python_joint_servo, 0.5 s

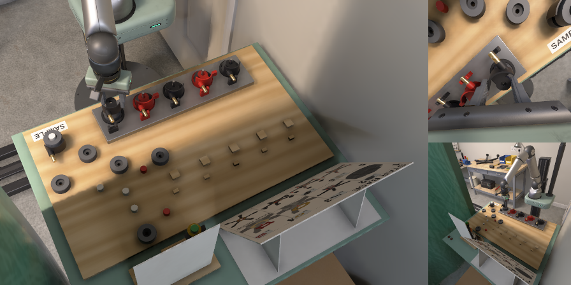R joints 28 18 9 114 -3 48 18, 455 -161 889, 0 0 -100, -59 -81 0, 43. Torso joints 423. Camera 1214 -358 1988, -41 30 -86, 49 87 7
arm.servo_j([0.497, 0.310, 0.148, 1.991, -0.059, 0.845, 0.311])
arm.gripper.move(0.043)
torso.move(0.423)

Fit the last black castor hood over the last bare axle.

arm.servo_j([0.497, 0.330, 0.147, 1.998, -0.064, 0.819, 0.305])
arm.gripper.move(0.031)
